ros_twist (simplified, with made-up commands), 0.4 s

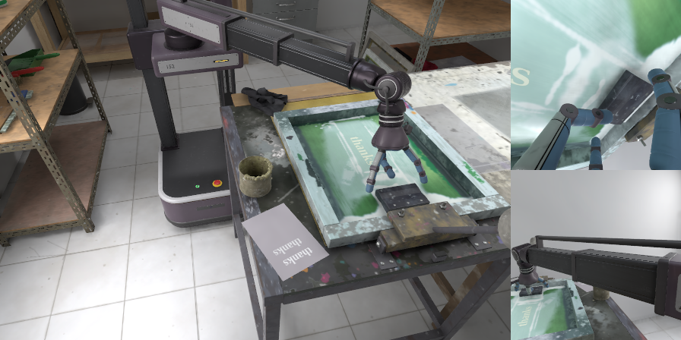R 830 496 24, 37 0 -93, 93 0 37, 113, tips 0 18 126, 76 44 144, -76 44 144. Camera 1415 21 678, -72 13 -68, 20 98 -2

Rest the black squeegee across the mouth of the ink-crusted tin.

twist: {linear: {x: 0.048, y: 0.011, z: -0.020}, angular: {x: 0.01, y: 0.26, z: 0.00}}
gripper: {position: 0.113}
thumb: {thumb_x: 0.000, thumb_y: 0.000, thumb_z: 0.000}
index: {index_x: 0.000, index_y: 0.000, index_z: 0.000}
middle: {middle_x: 0.000, middle_y: 0.000, middle_z: 0.000}
